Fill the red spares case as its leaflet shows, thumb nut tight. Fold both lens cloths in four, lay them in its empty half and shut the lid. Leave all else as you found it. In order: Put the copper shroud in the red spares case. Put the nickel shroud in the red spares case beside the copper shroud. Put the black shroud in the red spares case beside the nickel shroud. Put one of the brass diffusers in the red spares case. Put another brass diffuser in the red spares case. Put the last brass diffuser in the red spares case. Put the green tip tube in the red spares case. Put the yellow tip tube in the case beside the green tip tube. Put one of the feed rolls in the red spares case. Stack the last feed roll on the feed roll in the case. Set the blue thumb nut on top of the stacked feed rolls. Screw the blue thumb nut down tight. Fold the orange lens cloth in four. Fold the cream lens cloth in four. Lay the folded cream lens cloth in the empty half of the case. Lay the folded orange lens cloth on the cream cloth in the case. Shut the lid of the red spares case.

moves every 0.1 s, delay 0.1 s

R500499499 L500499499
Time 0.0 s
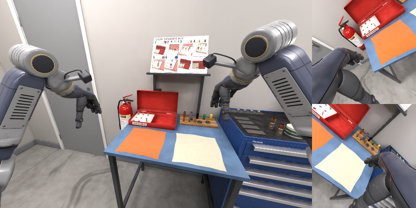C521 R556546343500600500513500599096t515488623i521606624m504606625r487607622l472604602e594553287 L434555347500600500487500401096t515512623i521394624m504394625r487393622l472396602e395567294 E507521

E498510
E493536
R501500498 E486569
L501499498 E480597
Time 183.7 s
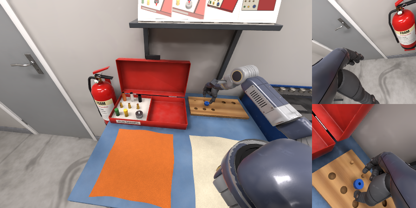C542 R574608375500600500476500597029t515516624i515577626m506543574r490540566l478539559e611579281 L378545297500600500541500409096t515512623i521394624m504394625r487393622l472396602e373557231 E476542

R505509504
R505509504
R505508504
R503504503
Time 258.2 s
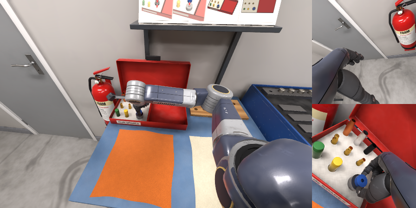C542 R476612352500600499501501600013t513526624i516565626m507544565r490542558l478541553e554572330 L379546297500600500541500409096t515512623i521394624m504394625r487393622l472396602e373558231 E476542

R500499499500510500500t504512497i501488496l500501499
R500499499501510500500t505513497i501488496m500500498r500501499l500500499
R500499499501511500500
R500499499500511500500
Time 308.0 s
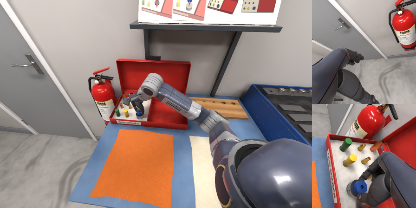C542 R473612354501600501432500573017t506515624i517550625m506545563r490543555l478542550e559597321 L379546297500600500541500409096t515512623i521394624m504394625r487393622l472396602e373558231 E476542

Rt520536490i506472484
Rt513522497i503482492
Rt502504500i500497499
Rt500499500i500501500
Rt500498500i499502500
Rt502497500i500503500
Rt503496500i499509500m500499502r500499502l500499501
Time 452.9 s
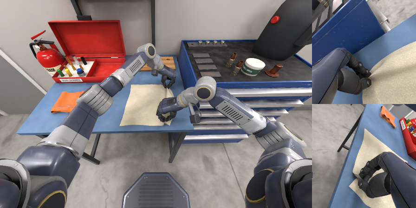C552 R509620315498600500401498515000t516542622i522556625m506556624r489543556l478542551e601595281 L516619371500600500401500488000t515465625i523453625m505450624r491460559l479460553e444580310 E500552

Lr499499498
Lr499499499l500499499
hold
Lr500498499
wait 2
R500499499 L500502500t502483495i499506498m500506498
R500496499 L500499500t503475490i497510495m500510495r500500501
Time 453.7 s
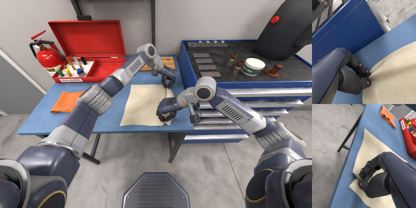C552 R510620315498600500401498515000t516542622i522556625m506556624r489543556l478542551e601595281 L516619371500600500401500488000t515465625i523453625m505450624r490457556l478458551e444580310 E500552

R499494499 L500497499t503470487i496513494m499512493
R499493499 L499494498t503469487m498513493r500499500
R499493499 L499493498m497512493
R499493499 L499492499i497516493
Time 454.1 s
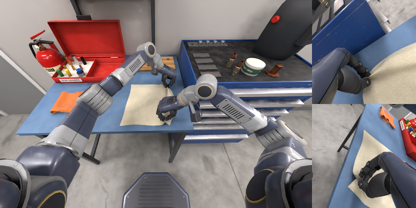C552 R509617314499600500401499515000t516542622i522556625m506556624r489543556l478542551e601594282 L516618371500600500401500488000t514464625i521451625m508451624r490457557l478458551e444580310 E500552

R498492499 L497491499t505469486m498512493
R496490499 L495490499
R495489498 L494490499i495513494m500513493
R494490498 L494490499i495512494
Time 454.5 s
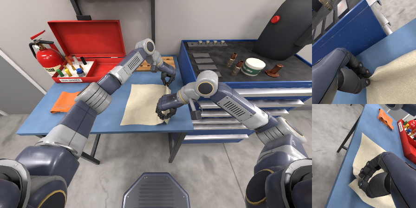C552 R508613315499600500401498515000t516542622i522556625m506556624r489543556l478542551e600592284 L515614371500600500401500488000t513463625i524454624m504451625r490457556l478458551e443578310 E500552

R495490499 L494489499
R496490499 L495489499r500500499
R497494498 L497493499
hold
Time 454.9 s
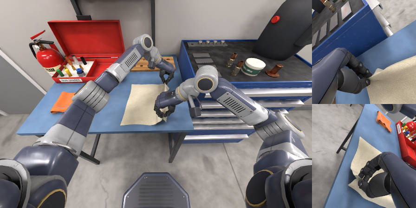C552 R507609314499600500401499515000t516542622i522556625m506555624r489543556l478542551e599590287 L513610371500600500401500488000t513463625i524454624m505451625r490457556l478458551e442577311 E500552

L499500499
hold
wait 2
R496495499 L495495499
R493489499 L492489499
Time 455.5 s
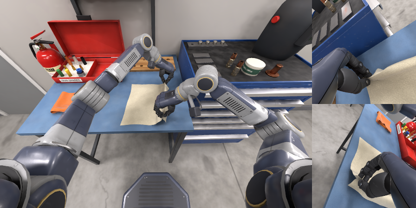C552 R507609314499600500401499515000t516542622i522556625m506555624r489543556l478542551e599590287 L513610371500600500401500488000t513463625i524454624m505451625r490457556l478458551e442577311 E500552

R491487499 L490487499
R491488498 L490488499
R492488498 L490487499
R492489498e495489509 L491487500
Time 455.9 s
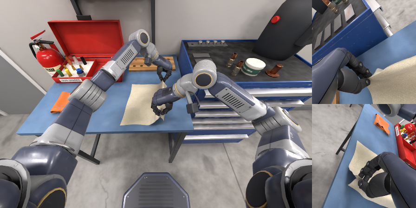C552 R503605314499600500401499515000t516542622i522556625m506555624r489543556l478542551e596586291 L509606371500600500401500488000t513463625i524454624m505451625r490457556l478458551e439575311 E500552

R490491498 L490490500
R489493499 L487494499
R488494499 L486495499
R488495499 L486495499
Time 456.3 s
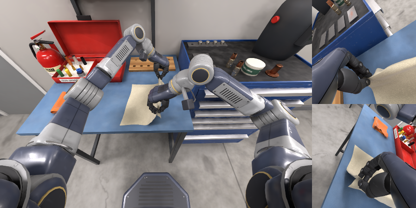C552 R499601314499600500401499515000t516542622i522556625m506555624r489543556l478542551e594582295 L504601371500600500401500488000t513463625i524454624m505451625r490457556l478458551e436574311 E500552

R489495498 L487494499
R489495498 L486495500e492495500
R486498498 L484498499
R484502498 L481502500
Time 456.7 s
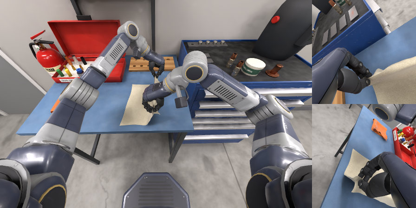C552 R495598314499600500401499515000t516542622i522556625m506555624r489543556l478542551e590580299 L499599371500600500401500488000t513463625i524454624m505451625r490457556l478458551e433573310 E500552

R483504498 L481504500
R483505498 L481505500
R485507498 L483507499
R488510498e493502503 L485509499
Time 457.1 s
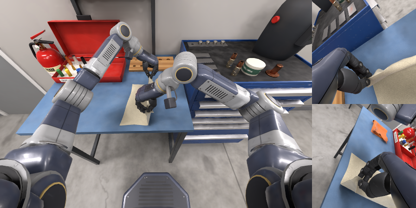C552 R487600314499600500401499515000t516542622i522556625m506555624r489543556l478542551e583580302 L490601371500600500401500488000t513463625i524454624m505451625r490457556l478458551e427575308 E500552

R489511497 L487510500
R489510498 L487511500
R489511498 L487511500
R490510498 L488510500
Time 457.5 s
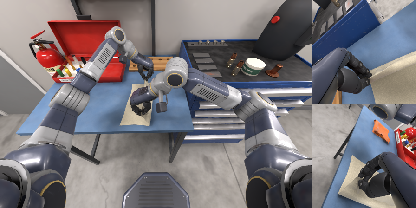C552 R482604314499600500401499515000t516542623i522556625m506555624r489543556l478542551e581581303 L485605371500600500401500488000t513463625i524454624m505451625r490457556l478458551e424578307 E500552

R494507498 L492506499
hold
R500500498
hold
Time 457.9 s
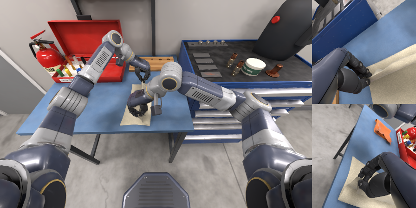C552 R480607314499600500401499515000t516542623i522556625m506555624r489543556l478542551e579582304 L481608371501600500401500488000t513463625i524454624m505451625r490457556l478458551e423579306 E500552

hold
R497504498 L497503500
R494507498 L494507500
R492509498 L493509500
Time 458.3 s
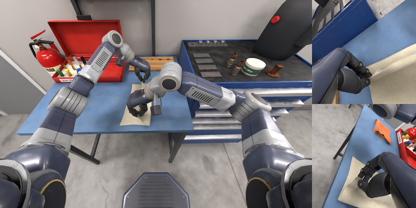C552 R479608314499600500401499515000t516542623i522556625m506555624r489543556l478542551e578582304 L481608371500600500401500488000t513463625i524454624m505451625r490457556l478458551e422580306 E500552

R492509498 L493508500
R492509498 L493508499
R493509498 L493508499
R495508498 L495507500
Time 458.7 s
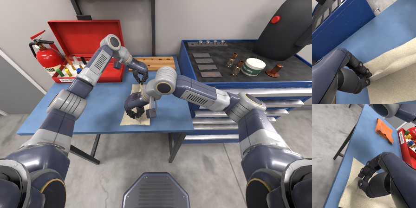C552 R476611314499600500401499515000t516542623i522556625m506555624r489543556l478542551e576584304 L478612371500600500401500488000t513463625i524454624m505451625r490457556l478458551e421582305 E500552

R496506498 L496506500
R497506498 L497505500
R497506498 L498505500
R497506498 L498505499
